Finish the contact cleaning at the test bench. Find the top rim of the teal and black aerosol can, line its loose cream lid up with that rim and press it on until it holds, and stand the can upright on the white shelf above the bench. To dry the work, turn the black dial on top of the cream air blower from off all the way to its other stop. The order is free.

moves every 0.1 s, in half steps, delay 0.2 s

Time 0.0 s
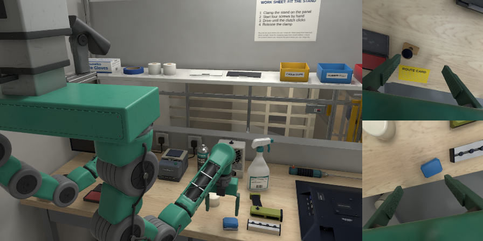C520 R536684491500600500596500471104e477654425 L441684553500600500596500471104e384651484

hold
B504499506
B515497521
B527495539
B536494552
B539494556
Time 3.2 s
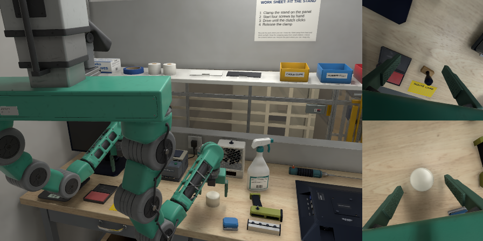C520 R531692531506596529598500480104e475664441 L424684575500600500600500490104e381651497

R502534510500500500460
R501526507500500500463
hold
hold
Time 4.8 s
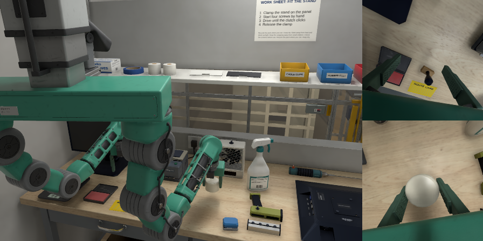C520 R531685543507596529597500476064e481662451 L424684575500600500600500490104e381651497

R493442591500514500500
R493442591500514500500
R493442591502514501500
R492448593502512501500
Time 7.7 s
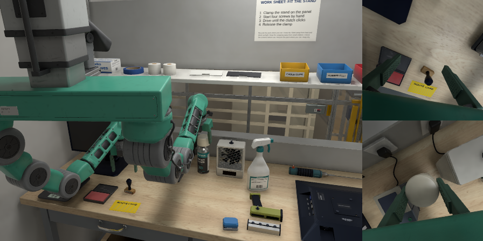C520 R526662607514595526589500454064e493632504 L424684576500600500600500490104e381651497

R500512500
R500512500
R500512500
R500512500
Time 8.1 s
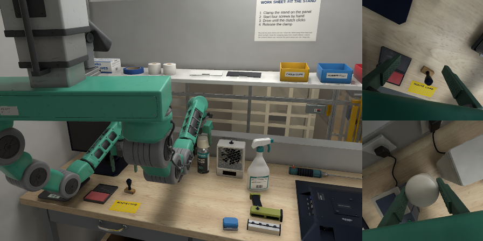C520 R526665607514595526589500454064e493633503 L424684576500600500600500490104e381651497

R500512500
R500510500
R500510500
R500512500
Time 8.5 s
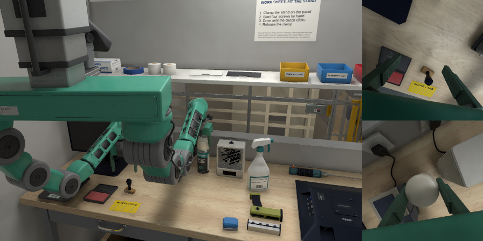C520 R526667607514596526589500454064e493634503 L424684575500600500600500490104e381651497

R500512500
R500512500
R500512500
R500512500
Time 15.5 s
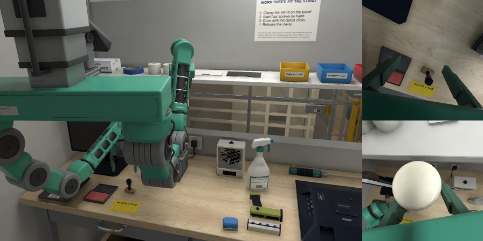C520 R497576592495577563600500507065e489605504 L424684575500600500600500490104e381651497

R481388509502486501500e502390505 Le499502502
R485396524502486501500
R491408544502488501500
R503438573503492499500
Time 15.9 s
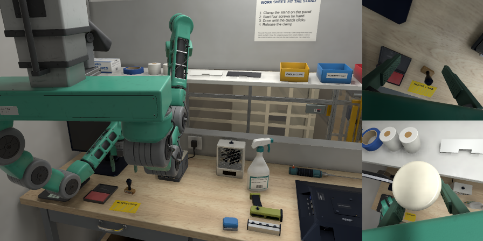C520 R493556593489577563599500516065e489587504 L424684575500600500600500490104e381651497

R514466598503496499500
R518492602
R519496591
R516500573
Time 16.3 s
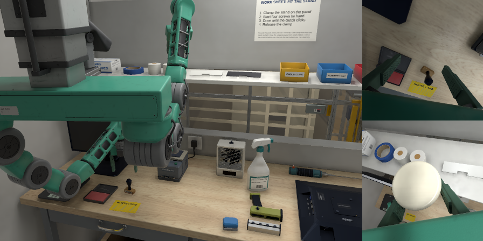C520 R494542609485578561597500523065e490564512 L424684575500600500600500490104e381651497

R511500549
R508500527
hold
hold
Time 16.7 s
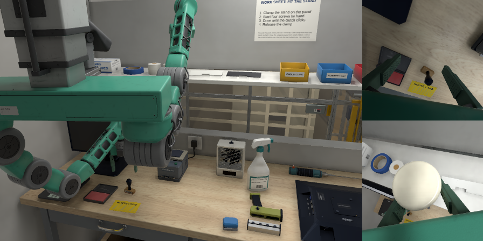C520 R496542622485577562597500523065e490554512 L424684575500600500600500490104e381651497

hold
hold
hold
R501498503
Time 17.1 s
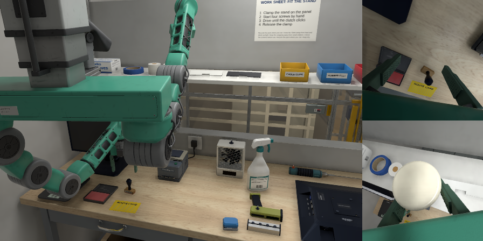C520 R497542623485577562597500523065e490554513 L424684575500600500600500490104e381651497

R503496503
R502496501
hold
hold
hold
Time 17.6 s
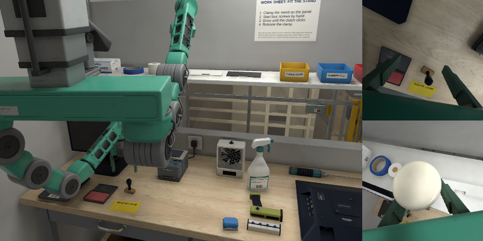C520 R497541623485577562597500523065e490553512 L424684575500600500600500490104e381651497

R500502500
R500506500
R500510500
R500508500
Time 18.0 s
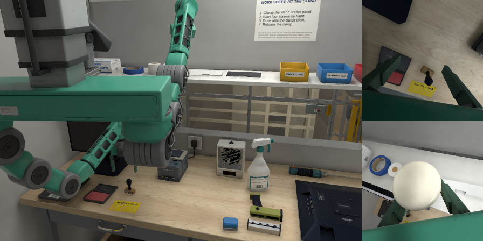C520 R497542623485577562597500523065e490554513 L424684575500600500600500490104e381651497

R500510500
R500510500
R502512501
R500510500
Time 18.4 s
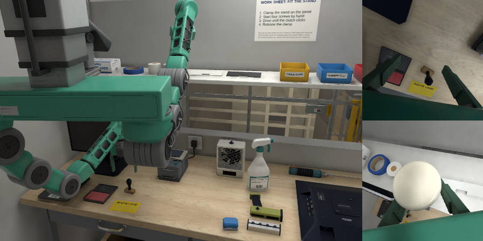C520 R497545623485577562597500523065e491558514 L424684575500600500600500490104e381651497

R501508498
R500510500
R500510500
R500510500
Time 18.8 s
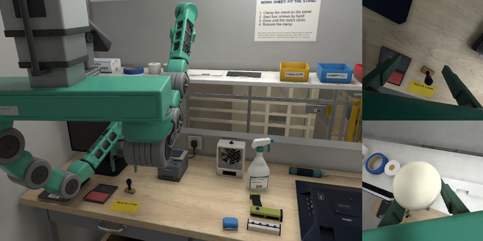C520 R497547623486577563597500523065e491562515 L424684575500600500600500490104e381651497

R500510500
R500510500
R500498500
hold
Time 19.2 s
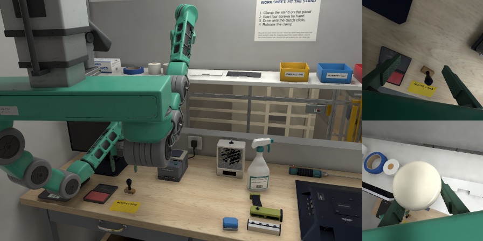C520 R497549623485576563597500523065e491564515 L424684576500600500600500490104e381651497

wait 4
R500498500500500500523
R502500501
hold
hold
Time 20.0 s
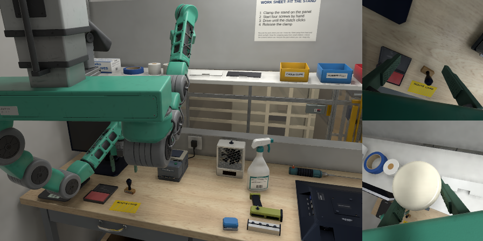C520 R497549623485577562597500523065e491563515 L424684575500600500600500490104e381651497

hold
hold
hold
hold
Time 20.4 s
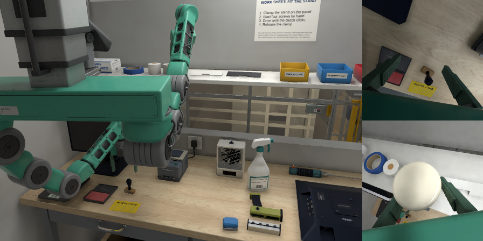C520 R497549623485577562597500523086e491563515 L424684576500600500600500490104e381651497

hold
R501500494
R504498482
R510496458
R516494433
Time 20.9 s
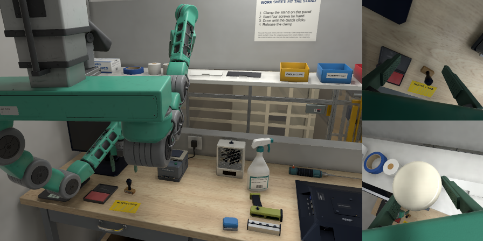C520 R497549623485577562597500523088e491564515 L424684576500600500600500490104e381651497

R525500408498494495500
R531512394498484486500
R537528396499474473500
R535542415498464464494e509540445
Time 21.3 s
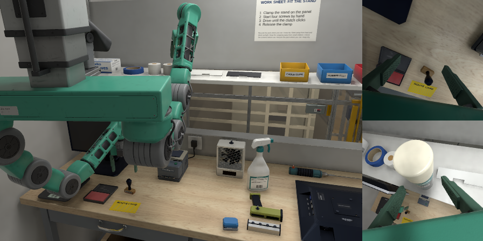C520 R501548607486577562597497525088e495576511 L424684576500600500600500490104e381651497

R535554430498456460500e500528435 Le502504501
R538562438496454459488e499526434 Le500500500
R539568445496454459500e497532442 Le500496500
R541576452494454458486
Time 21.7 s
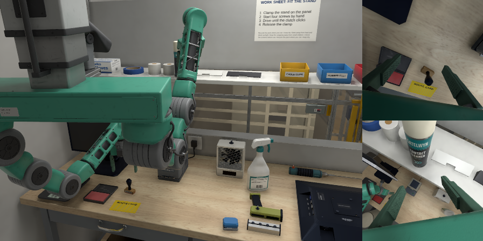C520 R507556592489579560586477546088e496583502 L424684576500600500600500490104e381652497

R542586459494452460500
R542588468493452462495
R544596475493452462500e504560476 Le500498500
R542598479495452463491e505568483 Le500496500
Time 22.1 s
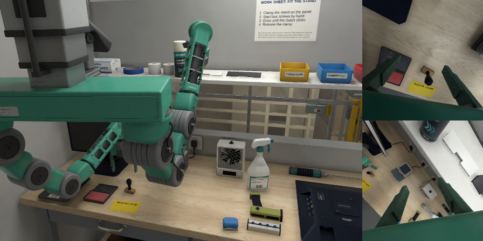C520 R516571581494583555556457570070e496591491 L424684575500600500600500490104e381651497

R544602484494452464500e506570485 Le500496500
R545602487491452466488e505562485
R546602490491450466500
R549602493491450466488
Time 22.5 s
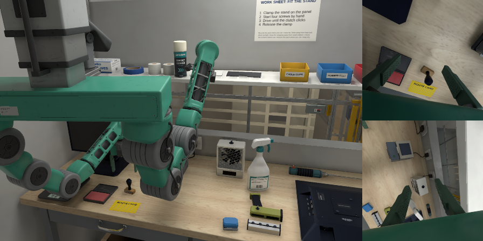C520 R525591577499586551516450585056e497605486 L424684575500600500600500490104e381651497

R549598498490450467500
R550598500490450469487
R553596504491448470500
R553596508491448472490
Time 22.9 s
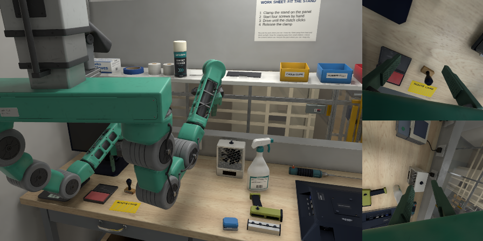C520 R535612575503589545473457586040e498615482 L424684575500600500600500490104e381652497

R554594511489448471500
R555590513489448471495
R554586522490448474500
R553580534490450474500
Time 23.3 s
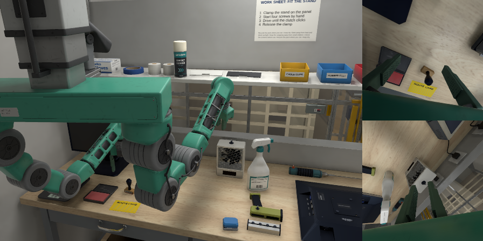C520 R547635577506592539431476568024e500622482 L424684576500600500600500490104e381652497

R545566551491454476500
R535548564491460481500
R526532560493470486500
R516516544497482492497
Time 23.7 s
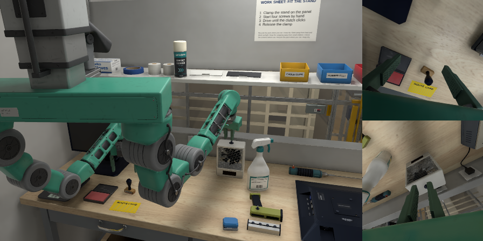C520 R557650585509594534409494541021e505620489 L424684575500600500600500490104e381652497

R507508523500492496500
R501502512
R500498504501500498500
hold
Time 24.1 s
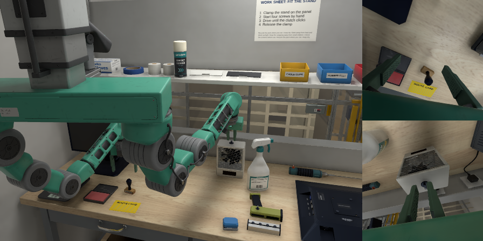C520 R561654592509594532404500529021e507617493 L424684576500600500600500490104e381652497

hold
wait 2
R499500502
R502506510e502488505
R504514521
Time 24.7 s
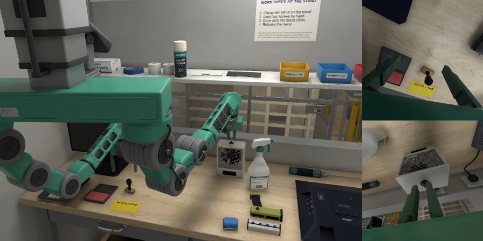C520 R561654593510594532404500529018e507617494 L424684576500600500600500490104e381652497

R505522528
R504530530500500500482
R504526521
R503520512
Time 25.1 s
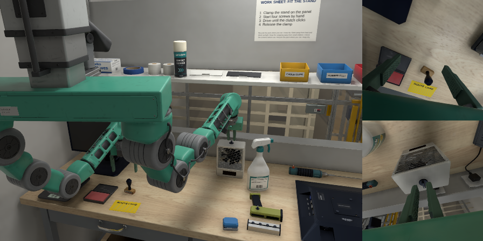C520 R561657597510594532404500529018e508614497 L424684576500600500600500490104e381651497

R503512503
hold
R500502500
hold
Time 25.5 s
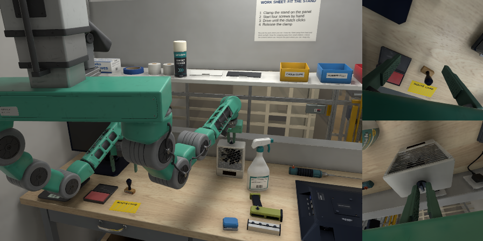C520 R562661600510594532404500529008e508614498 L424684575500600500600500490104e381651497

hold
hold
hold
hold
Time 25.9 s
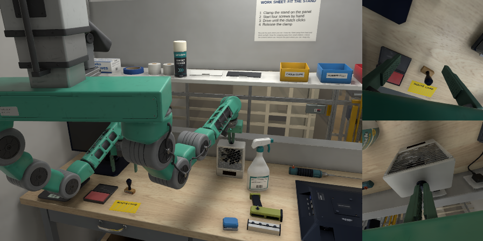C520 R562661600510594532404500529006e508614498 L424684576500600500600500490104e381651497

R498502499
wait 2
R498502499500510500500
R501502498500520500500
R501502498500528500500
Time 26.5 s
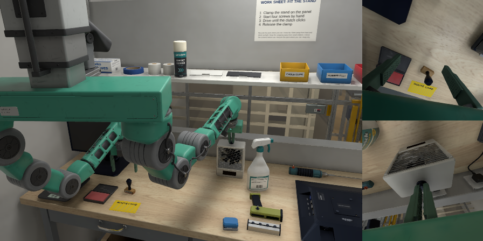C520 R562661600511594532405500532006e508614498 L424684576500600500600500490104e381651497

R501502498500536500500
R502502496500540500500
R502502496500540500500
R502502496499540502500
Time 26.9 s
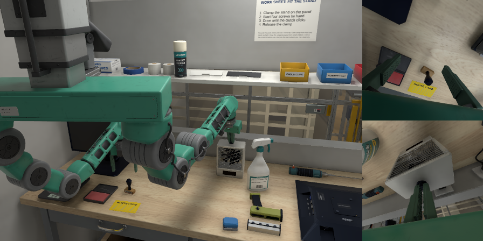C520 R562661600517594529413500550006e507615499 L424684576500600500600500490104e381651497

R502502496499540502500
R502502496500540500500
R502502496500540500500
R500502496500540500500
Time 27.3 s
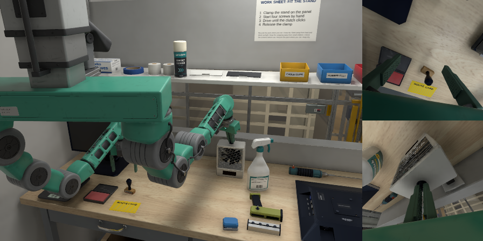C520 R563661599525594523431500573006e505615500 L424684576500600500600500490104e381651497

R501502494500540500500
R500502496499540502500
R502502496499540502500
R501502494499538502500
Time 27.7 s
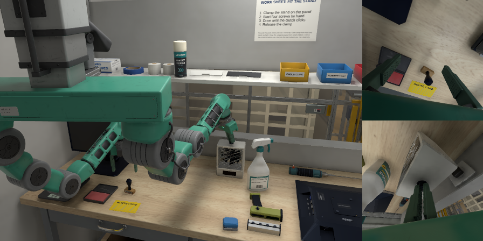C520 R563661598530594516455500589006e504614503 L424684576500600500600500490104e381651497

R501502494499536502500
R500502496499532502500
R500502496499526502500
R500502496499520502500
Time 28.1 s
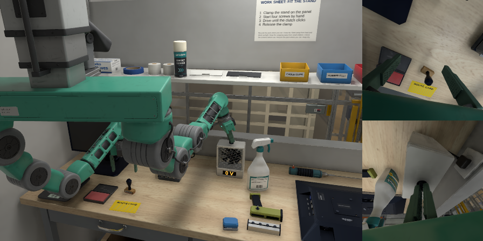C520 R564661598533594506483500599006e504609508 L424684576500600500600500490104e381651497

R500502496499516502500
R500502496499514502500
R500502496499512502500
R500500500500500500500
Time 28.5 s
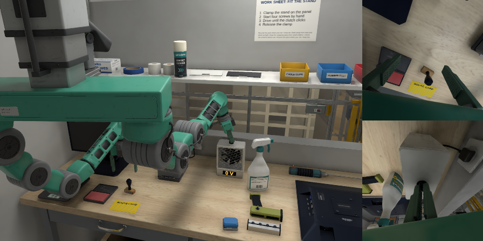C520 R564661597534594502495500600006e505607510 L424684576500600500600500490104e381651497

hold
hold
hold
hold
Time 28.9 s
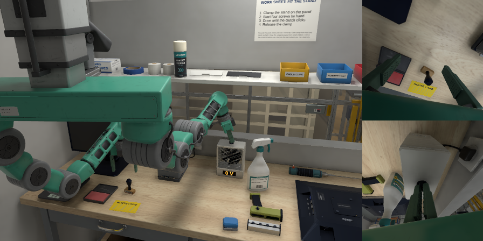C520 R564661597534594501496500600006e505607510 L424684576500600500600500490104e381651497

hold
hold
R498498499500500500515
R498496499500500500512
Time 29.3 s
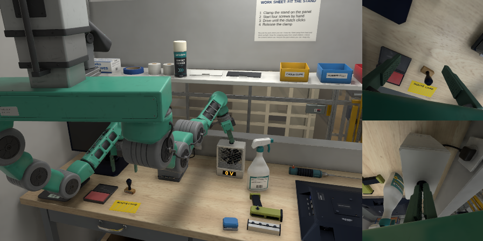C520 R564661597534594501496500600006e505607510 L424684576500600500600500490104e381651497

hold
R500494500500500500511
R501488498
R498480490500500500515
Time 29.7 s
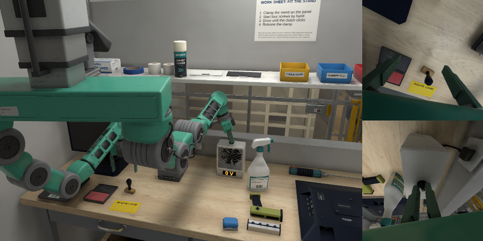C520 R563660597534594501496500600018e505607510 L424684576500600500600500490104e381651497

R491474470
R482474446500500500540
R474478425
R467482416498500499540
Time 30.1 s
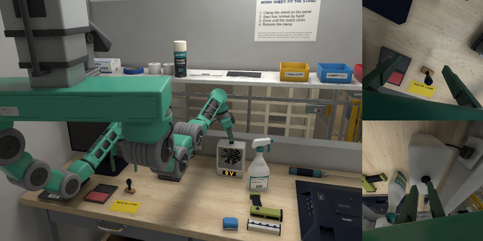C520 R562656593534594502496500600026e504608507 L424684576500600500600500490104e381651497

R465486417497500501540
R467488426497500501540
R478490446499500502533
R485494465
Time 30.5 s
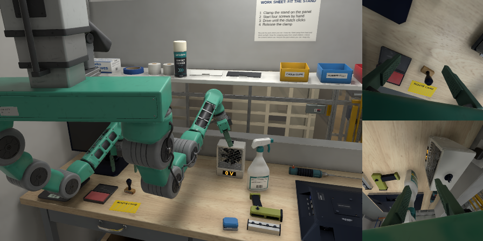C520 R555652575534594502495499600066e497621491 L424684575500600500600500490104e381651497

R492498483
hold
hold
hold
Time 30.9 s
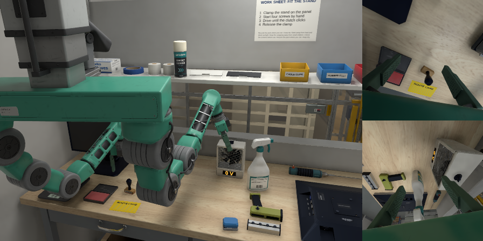C520 R553651571534594502495499600090e495622487 L424684576500600500600500490104e381651497

hold
hold
hold
hold
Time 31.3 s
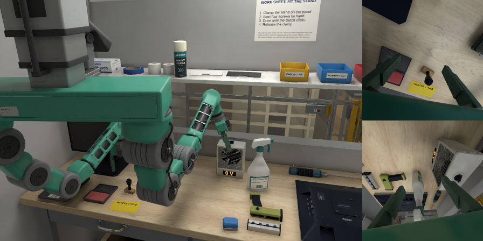C520 R553651571534594502495500600090e495622488 L424684576500600500600500490104e381651497

hold
hold
hold
hold
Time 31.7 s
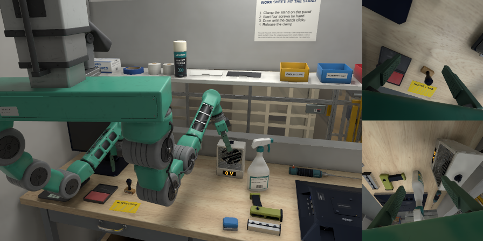C520 R553651571534594502495500600090e495622488 L424684576500600500600500490104e381651497

hold
hold
hold
hold
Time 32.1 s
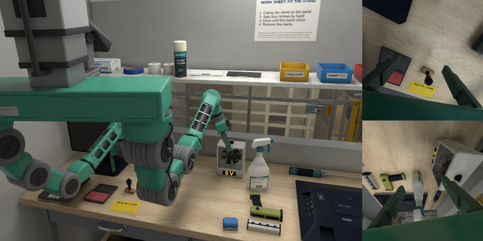C520 R553651571534594502495500600090e495622488 L424684576500600500600500490104e381651497

hold
hold
hold
hold
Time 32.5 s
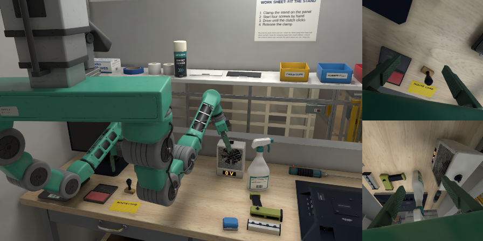C520 R553651571534594502495500600090e495622488 L424684576500600500600500490104e381651497

hold
hold
hold
hold
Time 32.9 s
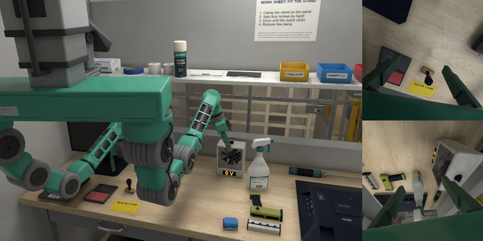C520 R553651571534594502495500600090e495622488 L424684576500600500600500490104e381651497

done
